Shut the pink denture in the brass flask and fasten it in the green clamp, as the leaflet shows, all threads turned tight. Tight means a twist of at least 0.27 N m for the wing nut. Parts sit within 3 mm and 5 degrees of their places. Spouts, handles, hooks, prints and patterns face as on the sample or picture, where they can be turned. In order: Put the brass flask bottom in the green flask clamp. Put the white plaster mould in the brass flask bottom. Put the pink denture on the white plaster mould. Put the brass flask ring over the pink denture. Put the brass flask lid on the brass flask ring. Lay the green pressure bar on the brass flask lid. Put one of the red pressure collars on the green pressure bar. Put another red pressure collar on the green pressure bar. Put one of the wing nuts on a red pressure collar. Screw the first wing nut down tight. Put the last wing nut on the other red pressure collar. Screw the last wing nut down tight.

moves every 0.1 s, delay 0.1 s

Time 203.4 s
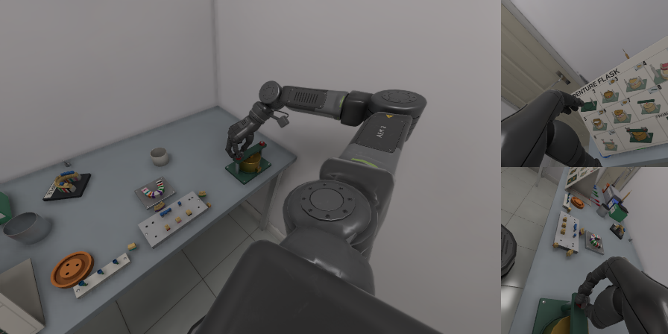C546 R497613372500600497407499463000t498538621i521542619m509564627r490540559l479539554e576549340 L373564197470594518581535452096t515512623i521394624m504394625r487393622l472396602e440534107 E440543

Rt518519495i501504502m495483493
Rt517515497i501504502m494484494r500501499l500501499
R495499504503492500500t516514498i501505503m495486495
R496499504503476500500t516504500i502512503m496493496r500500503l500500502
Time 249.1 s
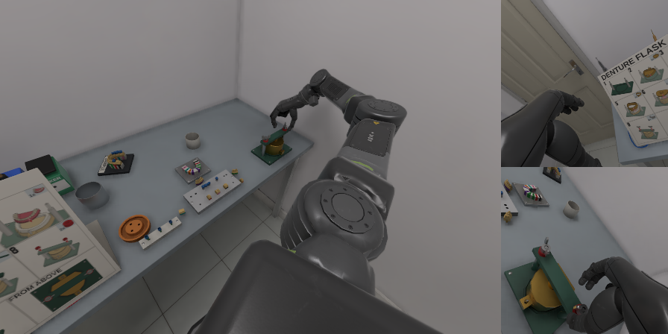C546 R542612422500600499405500530046t518514625i524575626m507575626r490540566l478539559e573556343 L373564197470594517581534452096t515512623i521394624m504394625r487393622l472396602e441534106 E440543

Rt498499500i500494500m500494500
R499499500500510500500i500494500m500494500
R498499500500523500500i500493500m500494500
R499499500500532500500i500493500m500494500
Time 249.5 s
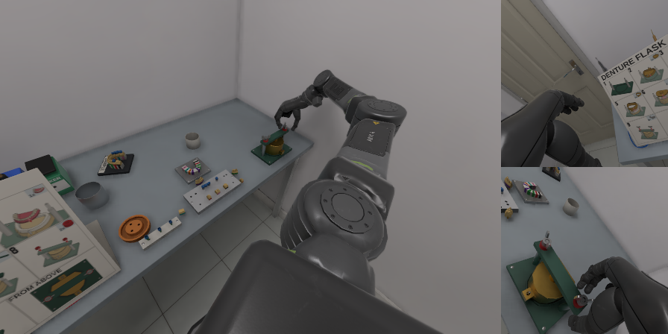C546 R545613422500600499406500534039t515513625i524567626m507567626r490540566l478539559e574556342 L373564197470594517581534452096t515512623i521394624m504394625r487393622l472396602e441534106 E440543

R498498500500535500500i500493500m500494500e523495480
R497498501501536500500i499493500m500494500
R497498501501536500500t501509499i499497499m499496498
R498499501500535500500t502524496i498492496m499491495r500500498l501500498
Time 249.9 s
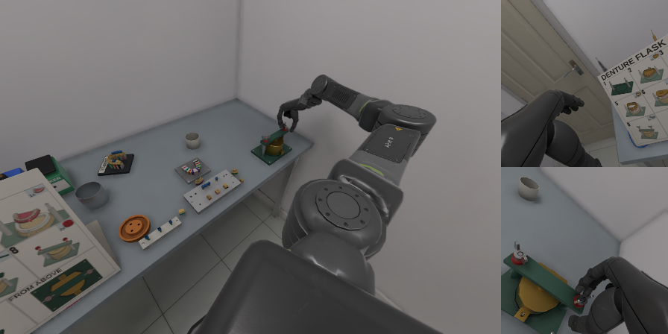C546 R544612423500600499431501573032t515513625i524558626m507562626r490540566l478539559e583554334 L373564197470594517581534452096t515512623i521394624m504394625r487393622l472396602e441534106 E440543

R499499501500536500500t503537489i497486493m499484491r500500497
R500499501500536500500t504537485i497484492m499480489r500500497l501501497e500486498
R499498500500536500500t502523491i498489495m498483491r500500497
R499498500500536500500t502528488i497483493m498477489r500500497l500500498
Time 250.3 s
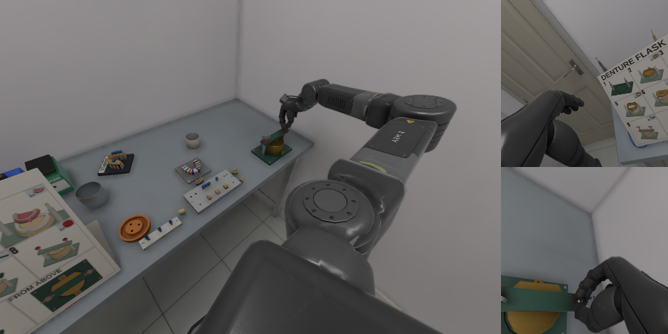C546 R544613423500600500472500596007t517533621i522551622m506559624r490540563l479539557e585547331 L373564197470594517581534452096t515512623i521394624m504394625r487393622l472396602e441534106 E440543

R500497500500536500500i497482492r500500497l500500498
R500498500500537500500t501528487i496481492m501475488r500500497l500500498
R500498500499537499500t500530486m498473486l500501498
R500499499499537499500t500529487i495484493r500501497l500501498
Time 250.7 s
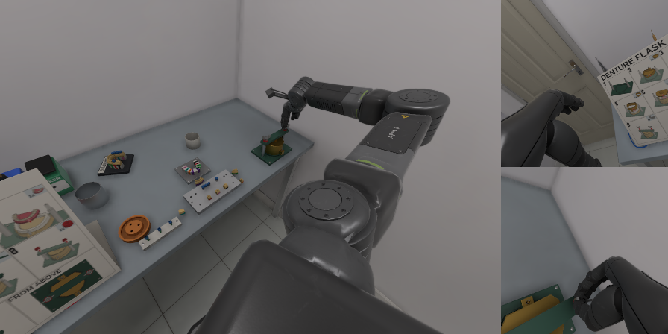C546 R544613424499600501520499598002t518535622i522547623m506557626r490540560l479540554e582546334 L373564197470594517581534452096t515512623i521394624m504394625r487393622l472396602e441534106 E440543

R500499498499536500500t499526489i496486494m499478489l500501498
R499499498499536500500t497520492i497490495m498482490l500501498
R499500498499536500500t496513495i498494497m499485492r499501499
R499500497499527500500t495508498i499497499m499487494r499501499
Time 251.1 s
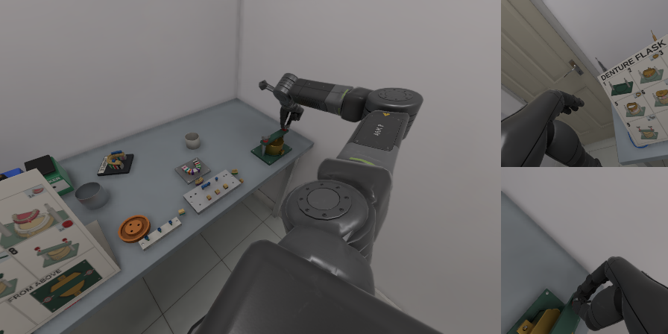C546 R545612425500600501564499577003t518533623i523546624m507556627r490541557l478541552e574549341 L373564197470594517581534452096t515512623i521394624m504394625r487393622l472396602e441534106 E440543

R498500497498514500500t496505499i499500500m497489495
Rt496502500i500501501m498490496r500501499
Rt496501500i500502501
Rt497502499r500501500l500500501
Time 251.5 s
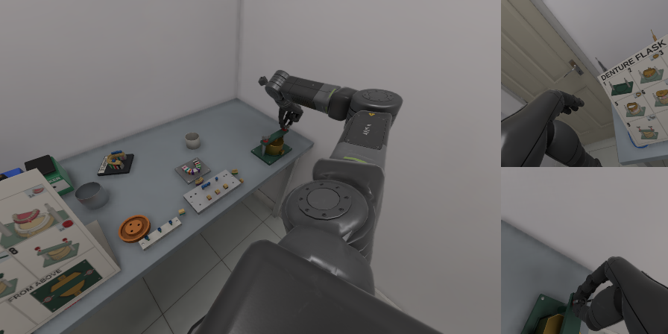C546 R545612425500600501581499559005t516531624i523546624m506557627r490542556l478542551e570551345 L373564197470594517581534452096t515512623i521394624m504394625r487393622l472396602e441534106 E440543

R498500497499498500500
R497500497499493500500i500500499
R497500497499488500500t498504499i500499499m499487494
R497500497498485500500t498508498i499498499m499485493l501500500
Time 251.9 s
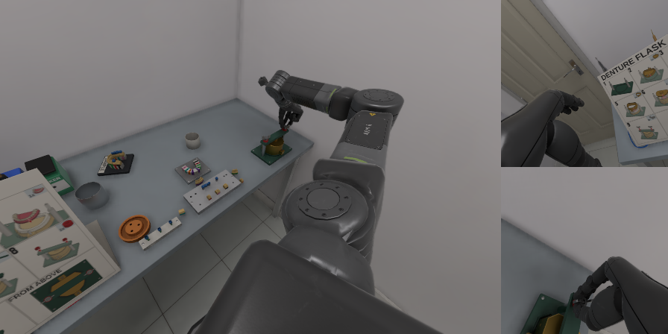C546 R545612425500600501578499562006t515531623i523546624m506557628r490543556l478542552e570551344 L373564197470594517581534452096t515512623i521394624m504394625r487393622l472396602e441534106 E440543

R497500496498487500500t499506498m500490495
R498500496499492500500t499501500i500499500m501498499l499500500
Rt499498500i500500499m500501500l499500500
R498501497t499497500i500500499m500502500
